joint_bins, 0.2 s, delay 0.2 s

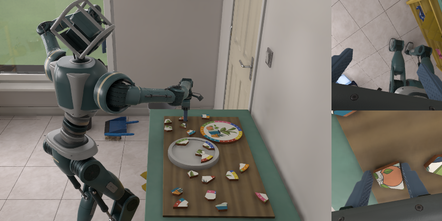R joints 74 15 -86 49 -102 79 84, 599 -144 32, 0 -1 -100, -76 -65 0, 50. L joints 143 67 -106 114 -57 110 -129, 329 301 399, 0 -1 -100, 0 -100 1, 110. Torso joints 388. Base. Camera -791 -1342 1033, 63 62 -47, 70 -71 1

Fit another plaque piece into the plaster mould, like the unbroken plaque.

129 129 128 129 128 129 129 82 128 128 128 128 128 128 128 255 128 128 128 128
